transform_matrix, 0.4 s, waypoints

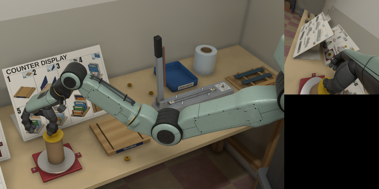R 277 758 189, 1 1 -100, 24 97 1, 45, tips 27 27 148, 30 91 149, 8 92 150, -13 49 79. Camera -739 522 1101, 79 -8 -60, -8 -100 4
matrix: -0.971 0.239 0.005 0.277 0.239 0.971 0.006 0.758 -0.004 0.007 -1.000 0.189; gripper: 0.045; thumb: 0.027 0.027 0.148; index: 0.030 0.091 0.149; middle: 0.008 0.092 0.150; ring: -0.013 0.049 0.079

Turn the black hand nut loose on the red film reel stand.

matrix: -0.938 0.346 0.001 0.318 0.346 0.938 -0.002 0.746 -0.002 -0.002 -1.000 0.187; gripper: 0.056; thumb: 0.022 0.016 0.149; index: 0.031 0.091 0.149
